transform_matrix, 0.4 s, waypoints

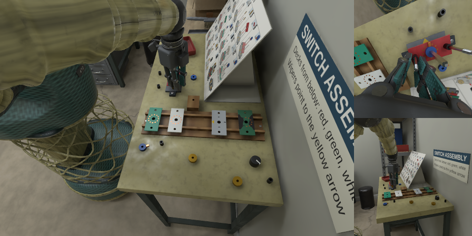R 565 -44 52, -1 0 -100, 63 78 -1, 18. Camera 643 -550 521, -11 59 -80, 99 7 -8
matrix: -0.781 0.625 -0.006 0.565 0.625 0.781 -0.004 -0.044 0.002 -0.007 -1.000 0.052; gripper: 0.018

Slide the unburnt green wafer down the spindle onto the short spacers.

matrix: -0.783 0.622 -0.004 0.564 0.622 0.783 -0.001 -0.045 0.003 -0.003 -1.000 0.104
